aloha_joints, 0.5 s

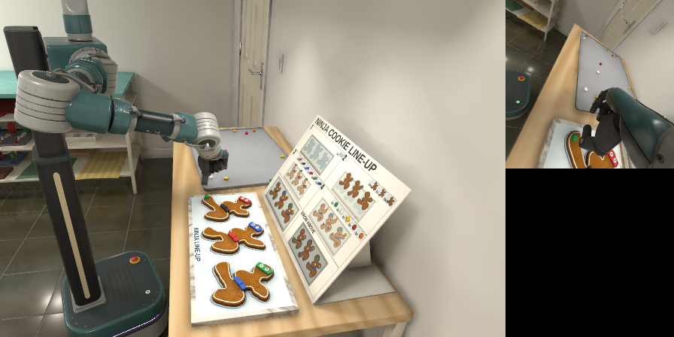R joints 77 116 -96 116 124 -54 -70, 282 -412 67, -1 1 -100, 60 80 0, 14, tips 18 26 106, 18 67 108, 7 44 71, -10 40 63, -22 40 56. Torso joints 687. Base. Camera -67 -1187 554, 48 74 -46, 85 -52 5
[1.352, 2.033, -1.678, 2.023, 2.165, -0.945, -1.229, 0.15, 0.018, 0.026, 0.106, 0.018, 0.067, 0.108, 0.007, 0.044, 0.071, -0.010, 0.040, 0.063, -0.022, 0.040, 0.056, 0.687, 0.000, 0.000, 0.000]

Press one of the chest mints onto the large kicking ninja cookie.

[1.324, 1.794, -1.625, 2.103, 2.056, -0.912, -1.096, 0.15, 0.018, 0.026, 0.106, 0.018, 0.067, 0.108, 0.006, 0.044, 0.074, -0.010, 0.040, 0.065, -0.021, 0.039, 0.060, 0.687, 0.000, 0.000, 0.000]
